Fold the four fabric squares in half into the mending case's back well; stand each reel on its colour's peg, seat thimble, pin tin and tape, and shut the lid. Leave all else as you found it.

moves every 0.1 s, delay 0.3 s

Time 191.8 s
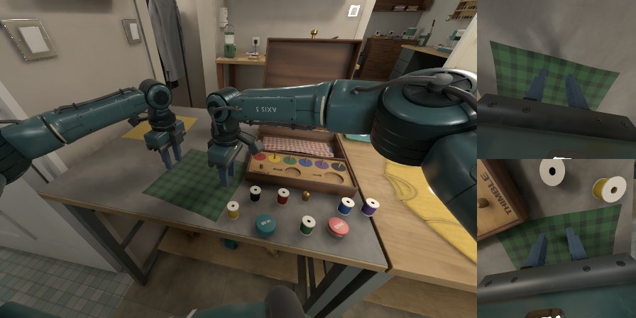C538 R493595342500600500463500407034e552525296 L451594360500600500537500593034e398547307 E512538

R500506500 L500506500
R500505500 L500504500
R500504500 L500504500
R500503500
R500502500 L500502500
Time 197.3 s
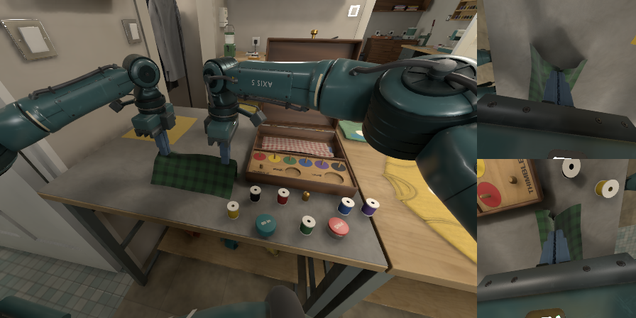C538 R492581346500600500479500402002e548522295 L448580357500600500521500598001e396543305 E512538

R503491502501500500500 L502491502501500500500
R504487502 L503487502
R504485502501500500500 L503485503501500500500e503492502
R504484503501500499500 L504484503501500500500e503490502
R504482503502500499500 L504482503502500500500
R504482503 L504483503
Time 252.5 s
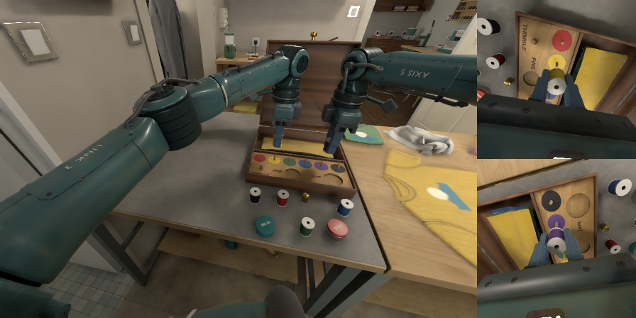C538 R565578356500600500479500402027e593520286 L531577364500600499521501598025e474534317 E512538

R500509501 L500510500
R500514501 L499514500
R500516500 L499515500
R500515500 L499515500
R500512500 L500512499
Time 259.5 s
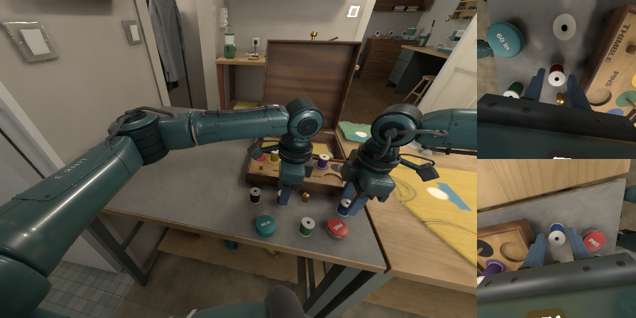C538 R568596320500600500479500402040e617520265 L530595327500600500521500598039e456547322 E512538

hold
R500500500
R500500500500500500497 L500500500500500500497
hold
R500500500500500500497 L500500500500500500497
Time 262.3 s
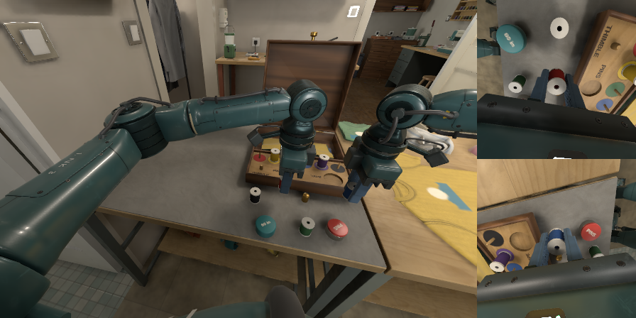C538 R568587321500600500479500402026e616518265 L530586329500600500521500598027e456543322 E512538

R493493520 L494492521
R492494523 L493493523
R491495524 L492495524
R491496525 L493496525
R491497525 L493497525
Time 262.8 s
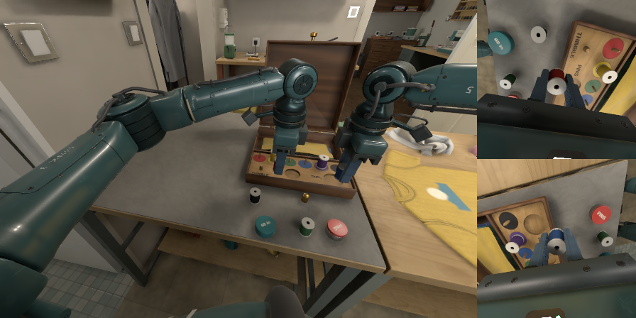C538 R564580332500600500478500402026e610515271 L527579339500600500521500598027e455539322 E512538

R491499524 L493499524
R492501524 L492501523
R492501524 L493502524
R492503523 L493502523
R492504521 L494503521
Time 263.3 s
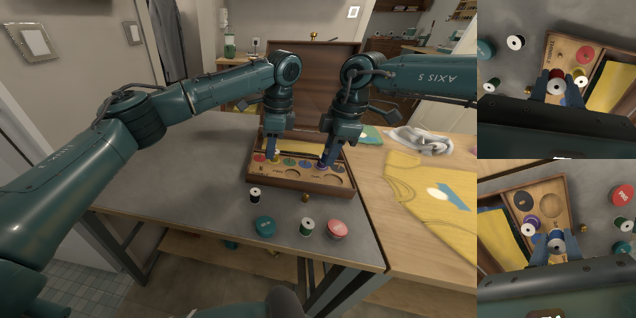C538 R559578345500600500479500402026e600516280 L523578352500600500521500598027e456538322 E512538

R493505519500500500500 L495504518
R495505516 L496506515
R496509512 L497509512
R497512508 L498512508
R499513505 L498513504
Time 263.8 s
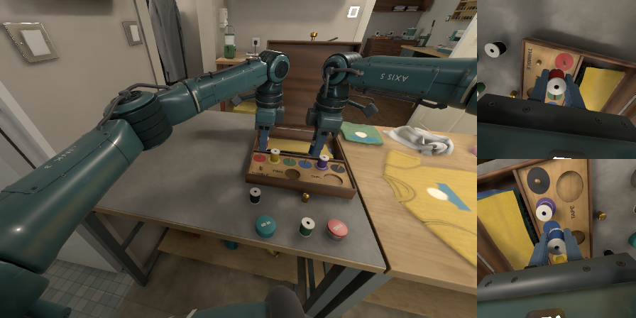C538 R555580356500600500479500402026e589520288 L520579363500600500521500598027e459538321 E512538

R500512502 L499511502
R500507500 L500507501
hold
hold
hold
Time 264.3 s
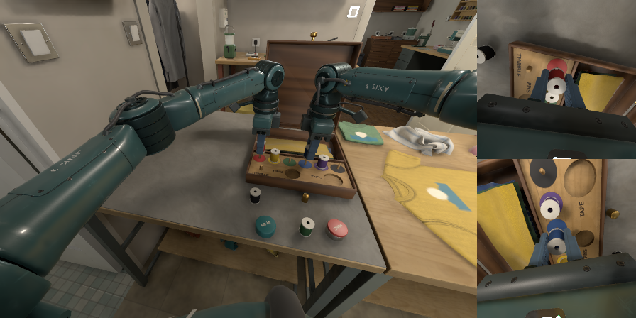C538 R554586359500600500479500402026e586524291 L519585366500600500521500598027e459540321 E512538

R500500500
R500501500 L500500500
R500502500 L499501500
R500502500 L499502500
R500502500 L500503500
R500503500 L500504500
R500505500 L500504500
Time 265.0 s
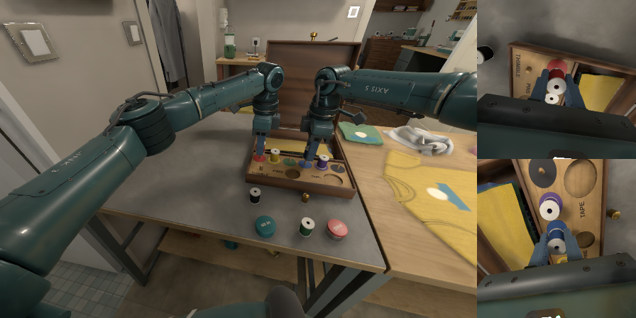C538 R554587359500600500479500402026e586524291 L519586367500600500521500598027e459541321 E512538

R500505500 L500505500
R500505500 L500506500
R500506500 L500507500
R501507500 L500507500
R500507500 L500506500
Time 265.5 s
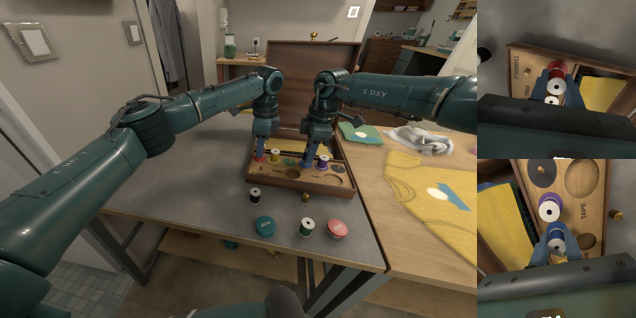C538 R554589359500600500479500402026e586525291 L519588367500600500521500598027e459542322 E512538

R500506500 L500506500
R500505500 L500505500
R500503500 L500503500
hold
hold
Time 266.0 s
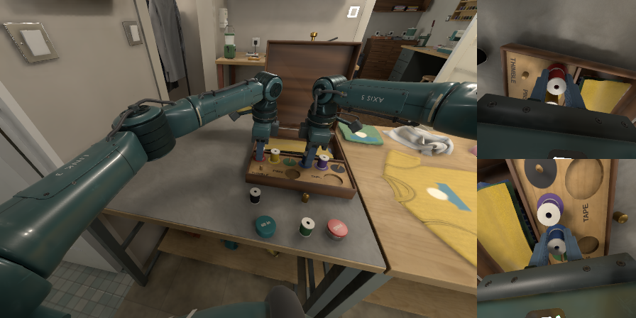C538 R554592359500600500479500402026e586527291 L519591367500600500521500598027e459544322 E512538

hold
R500500500500500500507 L500500500500500500507
hold
hold
hold
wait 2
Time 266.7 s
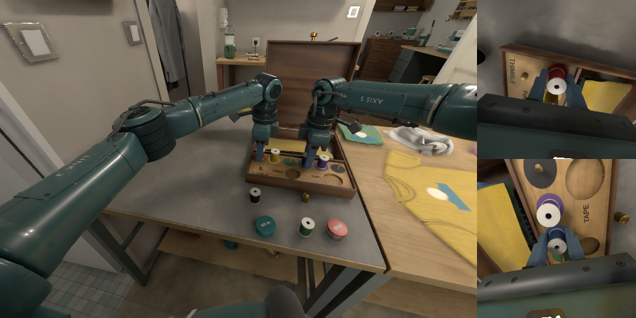C538 R554593359500600500479500402033e586527291 L519592367500600500521500598034e459544322 E512538

R500493500e500499500 L500493500e500492500
R500486500e498491498 L500486500
R501481500e498489498 L500481500
R500481499 L499481499
R498481493500499500500 L494482498
R496481486500498500500 L488483497
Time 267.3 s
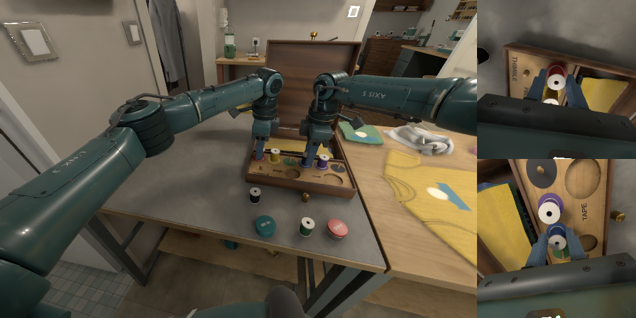C538 R554590359500600500479500402033e586526291 L519589367500600500521500598034e459542322 E512538

R494485480500497500500 L482484495
R494492476500497500500 L478488493
R494497474500497500500 L475492492
R493499472499496500503 L474493491500500500504
R492501470499495500500 L472494491
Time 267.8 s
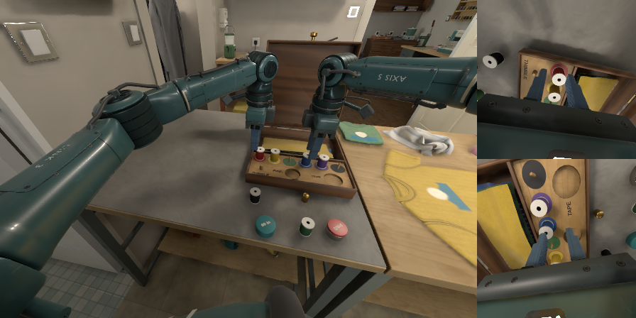C538 R553580354500600500481500402033e589519288 L514580365500600500521500598034e454538322 E512538

R492501469500495500500 L471495491499500500503
R492501469500495500500 L471497491
R492501469500495500500 L470498491
R492502470499496500500 L470499491e470499494
R492502471499496500500 L472499491500500501504
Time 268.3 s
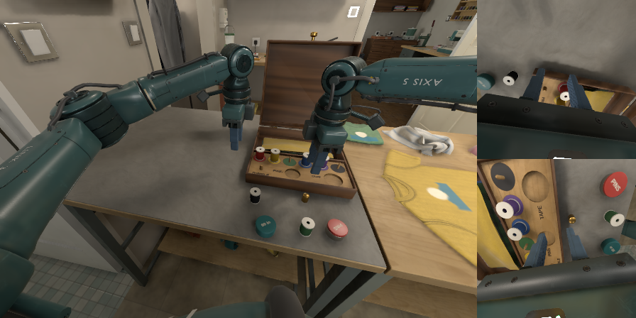C538 R548580337500600501490501401036e597515281 L499575360501600500521500598041e438538322 E512538

R493503472500496500503 L473499491
R493505473500496500500e506494492 L474500492
R494506475499496500500 L475500492499500500500
R494506476499496500500 L477500493499500500504
R495506478500497500500 L479500494
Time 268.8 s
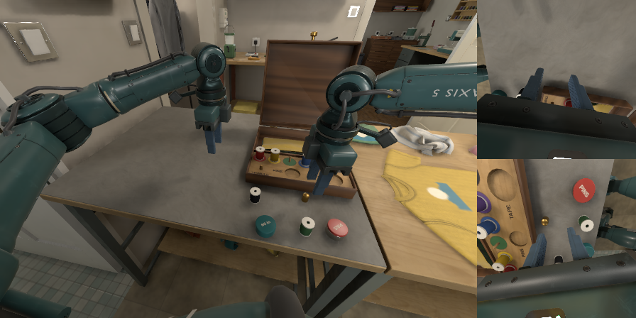C538 R544581322500600501497501400039e603512276 L483575356500600501521499598045e422538319 E512538

R495506480500498500500 L480500494
R495506483500498500500 L482500494
R496505486500498500500 L486500495
R498503492 L492500498
hold
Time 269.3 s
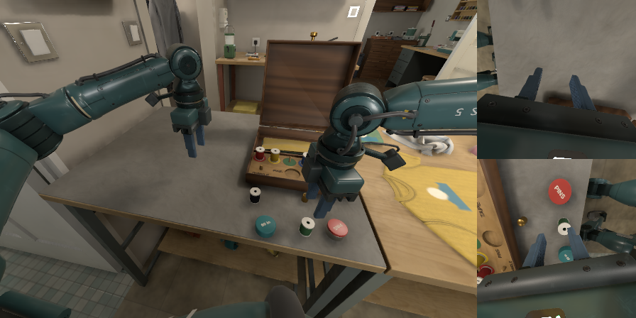C538 R541584310500600500503500400039e605511273 L472575352500600500521500598049e411539315 E512538

hold
R500500500
R500501500
R499505500
R499509500
R498513500
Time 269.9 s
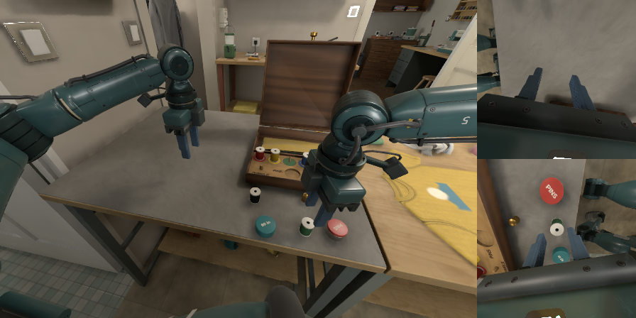C538 R541585307500600500504500400039e605511273 L469575352500600500521500598049e408540313 E512538

R498515500
R499517500
R500517500
R500518500
R500516500
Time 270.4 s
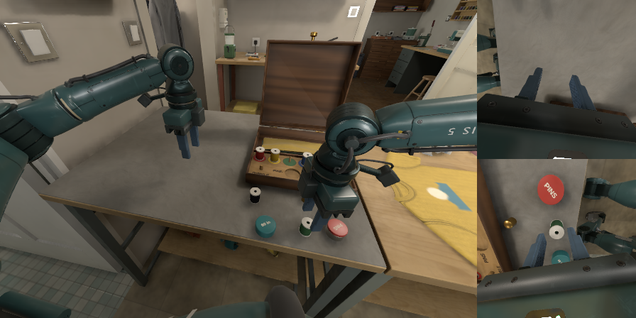C538 R540590307500600500504500400039e605513275 L469575352500600500521500598049e408540313 E512538

R500514500
R500511500
R500507500
hold
R500500500
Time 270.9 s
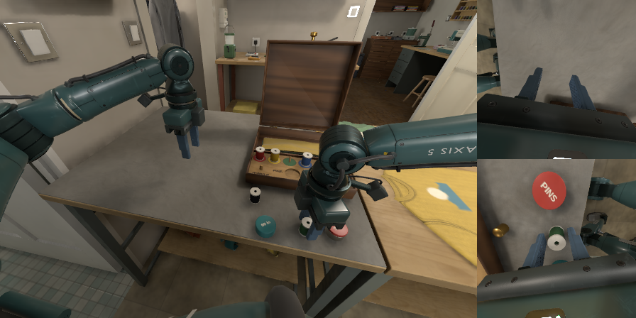C538 R540598307500600500505500400039e604517277 L469575352500600500521500598049e408540313 E512538

R500499500500500500497
hold
R500500500500500500497
hold
R500500500500500500497
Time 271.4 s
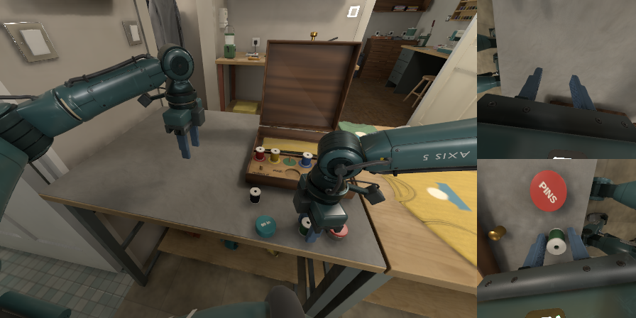C538 R540601307500600500505500400036e604518278 L469575352500600500521500598049e408540313 E512538

hold
R500500500500500500497
hold
R500500500500500500497
hold
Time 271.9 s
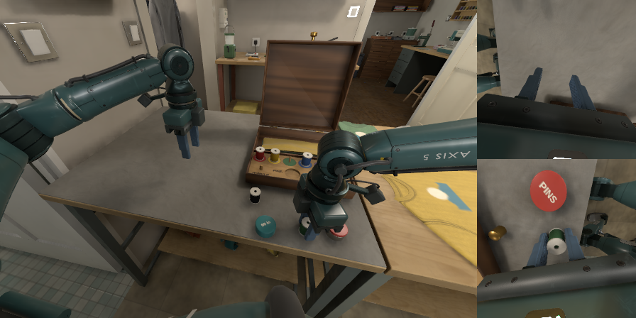C538 R540601307500600500505500400030e604518278 L469575352500600500521500598049e408540313 E512538

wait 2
R500494501
R500488500
R500483500
R500482500
R500482500e500489494
R500481501
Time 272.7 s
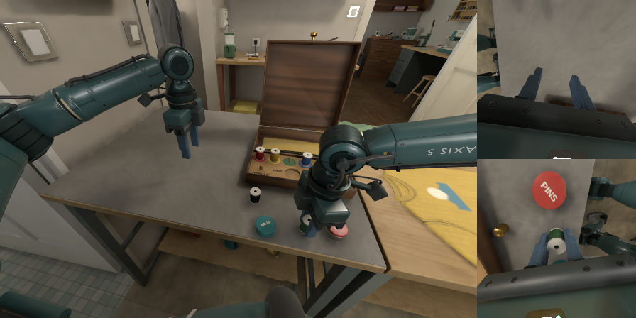C538 R540598307500600500505500400027e604517277 L469575352500600500521500598049e408540313 E512538

R500480506
R501480511499501500500
R501482517499502500500
R501483521500503500500
R501487524500503500500
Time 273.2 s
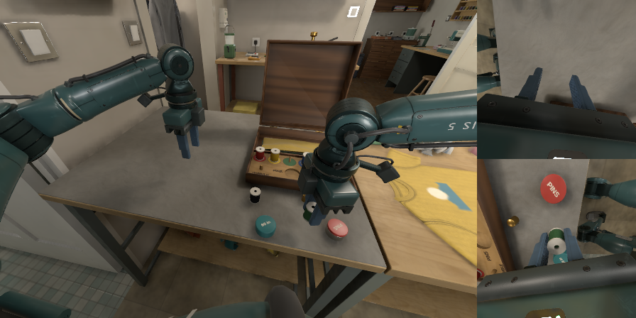C538 R540587309500600500504500400027e604512274 L469575352500600500521500598049e408540313 E512538

R501491524500503500500
R501494525500503500500
R501495527500504500500
R501496529500505500500
R501496530501505500500
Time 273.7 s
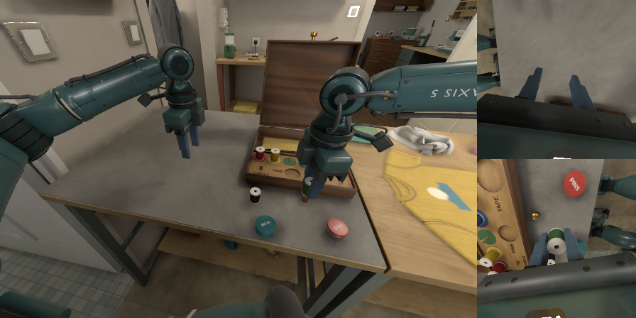C538 R541580320500600499499499400027e601511276 L469575352500600500521500598049e408540313 E512538

R501497530501505500500
R501498529500505500500
R501500528500505500500
R501501528501504500500
R502501528501504500500
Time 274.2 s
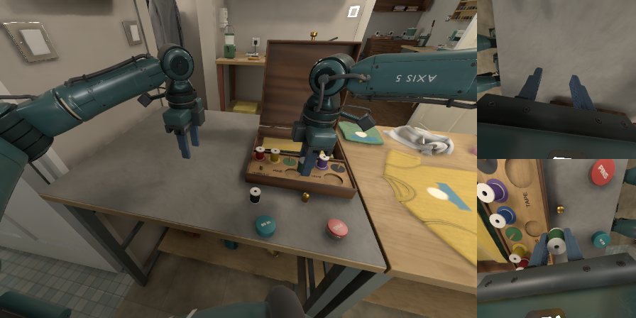C538 R541578334500600500491500400027e595513282 L469575352500600500521500598049e408540313 E512538

R502502528500505500500
R501503526500504500500
R501504525500503500500
R501504522
R500505519501502500500
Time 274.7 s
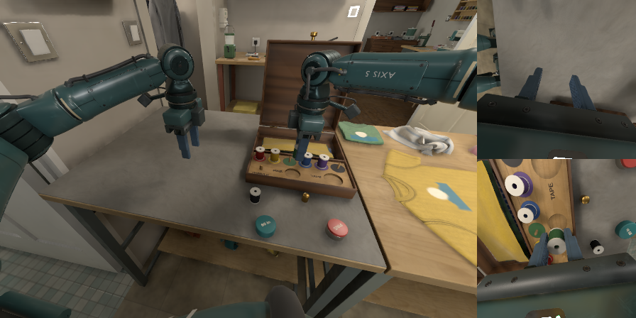C538 R542579351500600499482499402027e586517288 L469575352500600500521500598049e408540313 E512538

R500508515
R501511512
R501513507
R500512503
R499508500 L500500499
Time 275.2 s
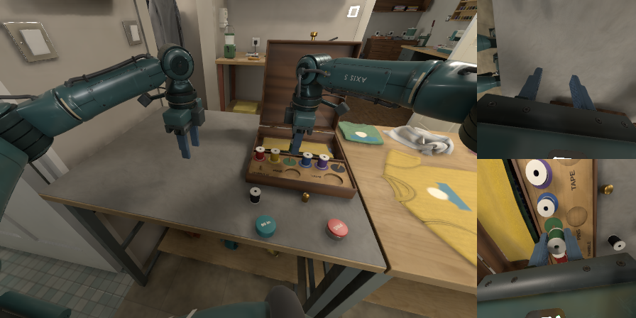C538 R542582361500600500479500402027e577522293 L469575352500600500521500598049e408540313 E512538

R500503500
hold
hold
hold
R499501500
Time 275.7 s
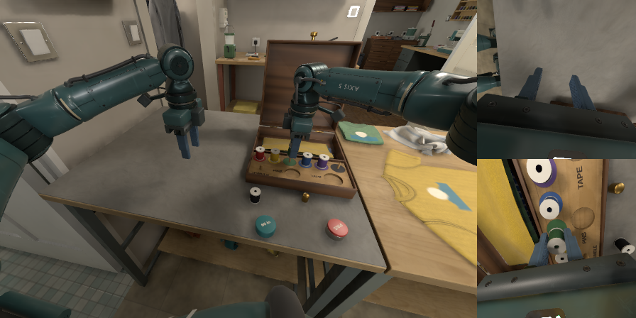C538 R542586362500600500479500402027e576525294 L469575351500600500521500598049e408540313 E512538

hold
R499502500
R500502500
R500503499
R500504500
R500505500
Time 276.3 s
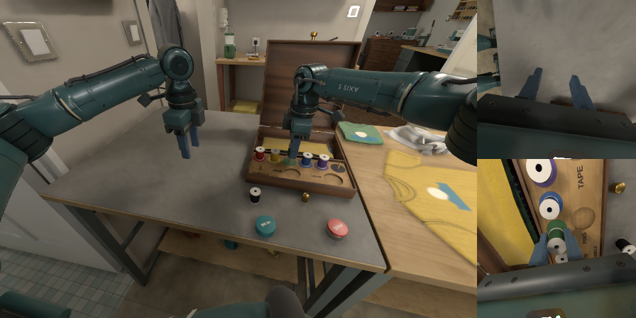C538 R542586362500600500479500402027e576526294 L469575351500600500521500598049e408540313 E512538

R500506500
R500506500
R501507500
R500507500
R500506500
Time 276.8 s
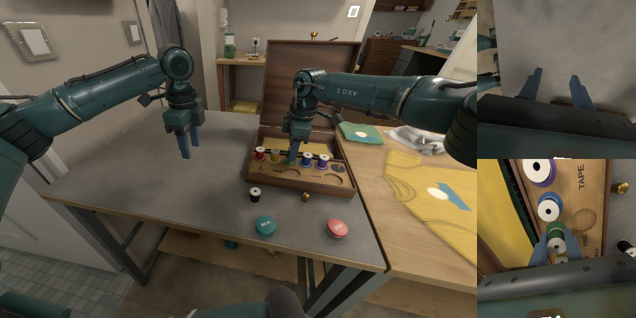C538 R542589362500600500479500402027e576526294 L469575351500600500521500598049e408540313 E512538

R500505500
hold
hold
hold
R500500500500500500507
